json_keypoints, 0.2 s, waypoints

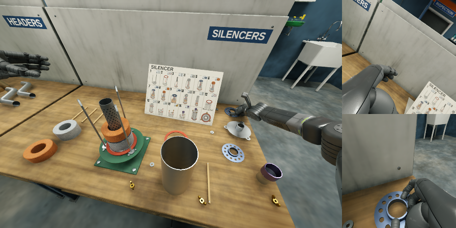R 703 -533 3, 52 33 -78, 54 -84 1, 25, tips 17 19 107, 17 75 107, 6 42 64, -9 39 58, -21 39 53. L 590 313 368, 32 -88 -34, -94 -34 0, 96, tips 15 17 121, 21 -110 122, 4 -110 123, -13 -110 120, -28 -109 99. Base. Head -9 31. Camera 168 -14 506, 74 -14 -66, -16 -99 3
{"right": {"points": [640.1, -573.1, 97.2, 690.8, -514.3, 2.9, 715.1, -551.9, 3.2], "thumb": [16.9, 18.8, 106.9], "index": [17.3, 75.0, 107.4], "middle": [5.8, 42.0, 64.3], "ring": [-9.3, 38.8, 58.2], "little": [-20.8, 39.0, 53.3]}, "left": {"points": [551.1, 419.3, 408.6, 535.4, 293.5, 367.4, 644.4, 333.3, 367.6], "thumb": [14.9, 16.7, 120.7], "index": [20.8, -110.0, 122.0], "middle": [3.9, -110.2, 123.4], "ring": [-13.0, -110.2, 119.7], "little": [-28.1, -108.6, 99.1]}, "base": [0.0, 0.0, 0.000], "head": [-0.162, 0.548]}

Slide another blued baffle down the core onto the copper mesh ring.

{"right": {"points": [640.9, -572.4, 104.5, 695.3, -519.9, 10.1, 711.5, -544.9, 10.2], "thumb": [17.3, 35.3, 102.6], "index": [19.3, 58.9, 102.0], "middle": [5.3, 40.4, 64.1], "ring": [-9.5, 37.7, 58.3], "little": [-20.0, 38.3, 54.3]}, "left": {"points": [551.3, 418.3, 408.1, 535.7, 292.5, 366.7, 644.6, 332.4, 366.9], "index": [20.8, -110.1, 121.5], "ring": [-12.9, -110.3, 119.6], "little": [-28.5, -108.4, 99.5]}, "base": [0.0, 0.1, 0.000], "head": [-0.147, 0.548]}
